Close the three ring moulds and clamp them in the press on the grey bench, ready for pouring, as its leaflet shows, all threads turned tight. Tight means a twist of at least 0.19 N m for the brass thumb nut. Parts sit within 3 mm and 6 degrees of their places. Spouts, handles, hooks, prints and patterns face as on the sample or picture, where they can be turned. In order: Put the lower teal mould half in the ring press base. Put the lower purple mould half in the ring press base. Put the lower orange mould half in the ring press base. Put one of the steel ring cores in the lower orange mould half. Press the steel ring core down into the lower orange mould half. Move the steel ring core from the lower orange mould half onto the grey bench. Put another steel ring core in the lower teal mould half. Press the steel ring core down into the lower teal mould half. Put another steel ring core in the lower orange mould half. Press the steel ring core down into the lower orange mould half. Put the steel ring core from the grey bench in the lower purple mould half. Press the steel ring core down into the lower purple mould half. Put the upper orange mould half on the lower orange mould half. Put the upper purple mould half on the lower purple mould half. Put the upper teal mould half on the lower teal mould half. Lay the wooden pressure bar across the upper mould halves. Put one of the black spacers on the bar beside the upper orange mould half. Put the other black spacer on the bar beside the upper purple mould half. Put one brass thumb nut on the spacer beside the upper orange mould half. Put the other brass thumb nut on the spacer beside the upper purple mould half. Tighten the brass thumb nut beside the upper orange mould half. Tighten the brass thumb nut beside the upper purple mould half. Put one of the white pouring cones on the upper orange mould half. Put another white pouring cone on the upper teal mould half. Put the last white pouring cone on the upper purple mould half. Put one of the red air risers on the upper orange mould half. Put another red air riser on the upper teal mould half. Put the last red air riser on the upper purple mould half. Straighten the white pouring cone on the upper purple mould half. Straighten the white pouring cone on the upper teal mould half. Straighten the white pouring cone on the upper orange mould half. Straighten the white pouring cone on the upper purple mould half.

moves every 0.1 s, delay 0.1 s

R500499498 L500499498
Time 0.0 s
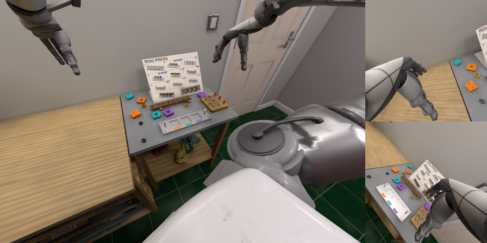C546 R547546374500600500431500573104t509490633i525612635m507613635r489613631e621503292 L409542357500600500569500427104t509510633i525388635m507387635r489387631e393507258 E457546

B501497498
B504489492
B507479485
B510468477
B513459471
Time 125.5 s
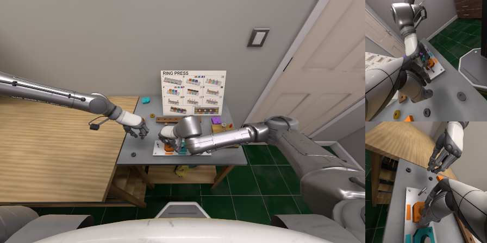C551 R484642329500600500413500549004t517536622i518565623m507548568r489547560e595595317 L448629334500600500400500500017t516466634i525434636m507433635r489457572e371521295 E500550

R502506500t499506498
R502506500501500501500t499506498
R502504499t499506498
R501502499t499506498
R501501499t499506499
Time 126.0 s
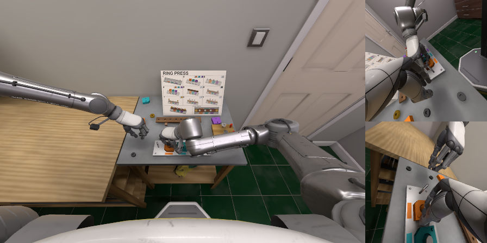C551 R485644329499600501413499549004t517536621i518565623m507548568r489547560e596597315 L448629334500600500400500500017t516466634i525434636m507433635r489457572e371521295 E500550

R501501499t499506499
Rt499507499
Rt500507498i501494498
Rt500507498
Rt500511497i502491497m500500501r500499501
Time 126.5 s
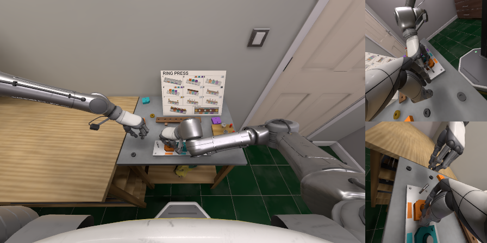C551 R485645329499600501413499549005t517536622i519565623m507548568r489547560e596597315 L448629334500600500400500500017t516466634i525434636m507433635r489457572e371521295 E500550

Rt501518494i503484493
R501501499t502522491i504481490
R500503499t501521491
R500505499t501521491i504480489m500500499r500501499
R501507499t501521492i504480490
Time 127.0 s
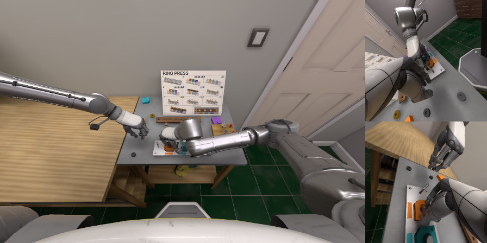C551 R484645329499600501413498549003t518537621i519564622m507548569r489546561e596598315 L448629334500600500400500500017t516466634i525434636m507433635r489457572e371521295 E500550

R501508499t501521492
Rt501521492
Rt501521492
Rt501521492
Rt501521492
R502506499t501521492
R502503499t501521492
R501499499t501521492
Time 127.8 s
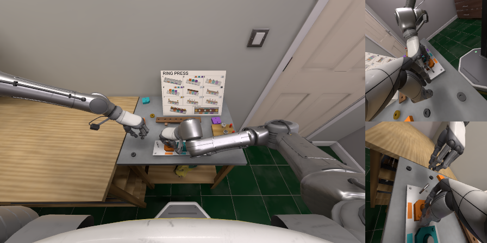C551 R484645329498600501413498549003t518537621i519564622m507548568r489547560e596598315 L448629334500600500400500500017t516466634i525434636m507433635r489457572e371521296 E500550

R501497499t501521492
R501496499t501521492 L501499499
Rt501521492
Rt502522491
Rt502522491
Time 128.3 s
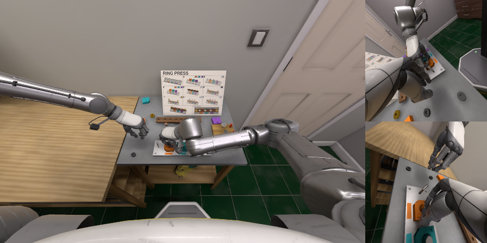C551 R484644329499600501413499549003t518537622i519564623m507548568r489547560e596597315 L448629334500600500400500500017t516466634i525434636m507433635r489457572e371521295 E500550

R501499499t502521491
Rt502521491
Rt502521491
R502499498t502521491
Rt502521491
Rt502521491
Rt502521491
Rt502521491
Rt502521491
R502500499t502521491
Rt502521491
R501501500t502521491
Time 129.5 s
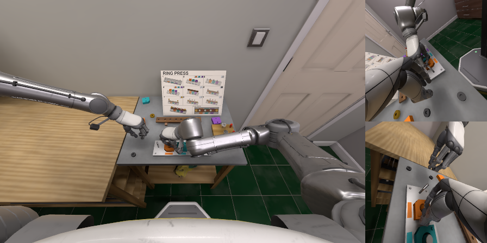C551 R485644329499600501413499549003t518537622i519564623m507548568r489547560e596597315 L448629334500600500400500500017t516466634i525434636m507433635r489457572e371521295 E500550

R501501500t502521491
R501502499t502521491
R501502499t502521491
R501502499t502521491
Rt502521491
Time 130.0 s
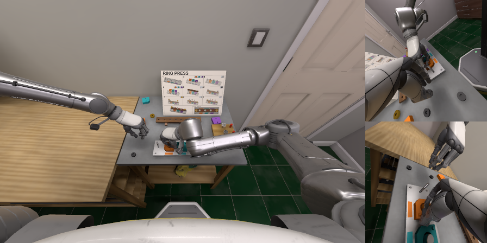C551 R485645329499600501413499549003t518537622i519564623m507548568r489547560e596598315 L448629334500600500400500500017t516466634i525434636m507433635r489457572e371521295 E500550

Rt502521491
Rt502521491
Rt502521491
R501500499t502521491
R501502499t502521491
R501504499t502521491
R501505499t502521491
R501505499t501521492
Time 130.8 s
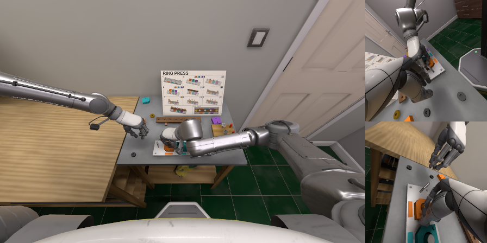C551 R485646329499600501413498549003t518537621i519564623m507548568r489547560e596598314 L448629334500600500400500500017t516466634i525434636m507433635r489457572e371521295 E500550

Rt501521492
Rt501521492
Rt501521492
Rt501519493i503482491
R502503499t500509497i501492496
R502501499t500499500i500499500e500496503
R501500499i499500500
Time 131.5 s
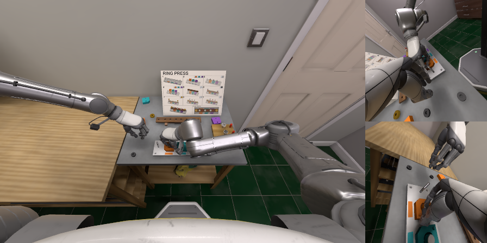C551 R485646329498600501413498549003t518537621i519565623m507548568r489547560e596598314 L448629334500600500400500500017t516466634i525434636m507433635r489457572e371521296 E500550

Rt500499500i500501500
Rt500499500
R501499499t500498500i500503500
R501493499t499494501i499507501m500500502r500499502
R501485499t499493501i499508501m500499506r500498505
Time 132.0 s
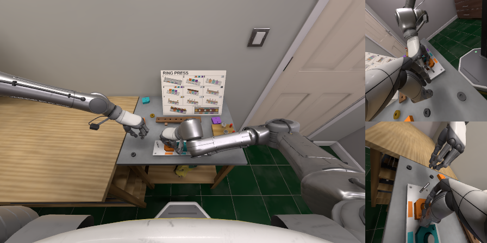C551 R485645329499600501413499550007t517534621i519566622m507548568r489547560e596597315 L448629334500600500400500500017t516466634i525434636m507433635r489457572e371521295 E500550

R506477499500497500500t499496501i499505501r500499506 L504495498
R512472500500494500500i500501500m500500507r500499506 L509490498
R525473501500492500500i500499500m500500506r500499506 L520490496
R538478502500491500500m500500506 L532495494e526484523
R547485503499491500500r500499503 L542499494e545475535
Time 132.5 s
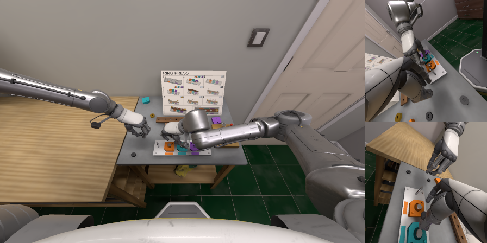C551 R491634329499600501410499543015t516529622i518573623m507547576r489545568e603587318 L452626333500600500400500499017t516466634i525434636m507433635r489457572e374518297 E500550

R549490503499492500500 L548501492e575459544
R550493504500492500500 L549503490e603453545
R553494503500492500500 L550506490
R555495503499492499500 L546511492e583491526
R553496503499492499500 L538516492e562507519
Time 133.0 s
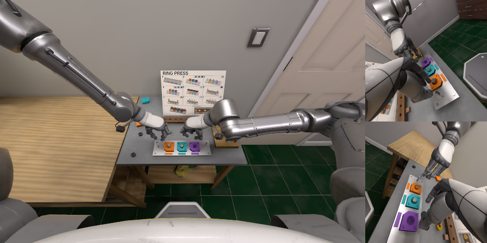C551 R516629331499600501404498528015t516529622i518572623m507547580r489544571e627568307 L476628330500600500400500499017t516466634i525434636m507433635r489457572e416499317 E500550

R551495504500491499500 L526519494
R551496504500491499500 L513519497
R548498504499492499500 L504516498
R541500503499492499500 L500511499
R531503502500491499500 L499507498
